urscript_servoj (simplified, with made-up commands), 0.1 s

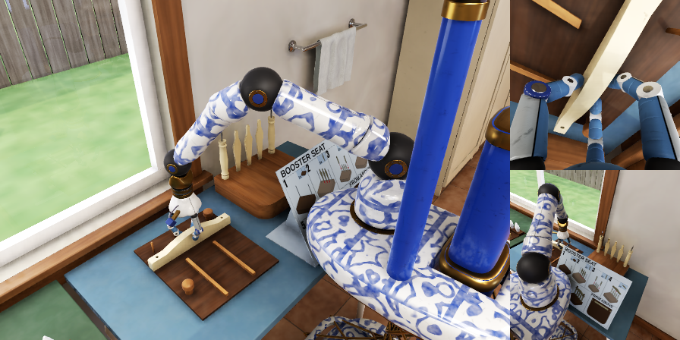R joints -34 57 -5 83 5 40 30, 522 272 52, 0 -1 -100, 100 -6 0, 32, tips 0 -25 147, 20 12 147, -20 12 147. Torso joints 576. Base. Camera -248 779 867, 58 -60 -55, -73 -68 -3
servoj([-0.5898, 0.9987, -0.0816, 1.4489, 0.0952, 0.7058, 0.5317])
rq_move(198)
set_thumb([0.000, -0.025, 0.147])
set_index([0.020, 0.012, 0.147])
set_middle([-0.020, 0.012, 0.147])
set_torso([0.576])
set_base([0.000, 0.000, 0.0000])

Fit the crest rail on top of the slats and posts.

servoj([-0.5900, 0.9969, -0.0817, 1.4497, 0.0951, 0.7068, 0.5318])
rq_move(250)
set_thumb([0.000, -0.011, 0.141])
set_index([0.007, 0.003, 0.140])
set_middle([-0.006, 0.003, 0.139])
set_base([0.000, 0.000, 0.0001])
